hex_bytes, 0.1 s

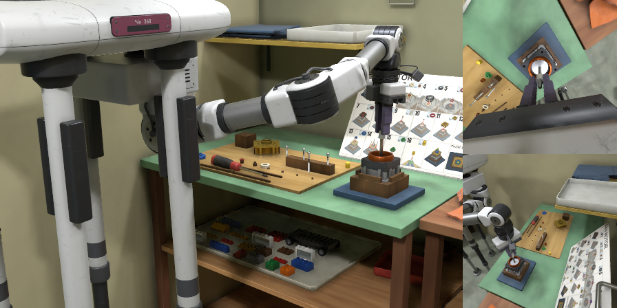R 375 350 1463, 0 100 0, 36 0 -93, 14. Base. Camera 1309, -1 27 96, 100 2 0

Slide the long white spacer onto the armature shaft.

801801821800800800FFE800800800
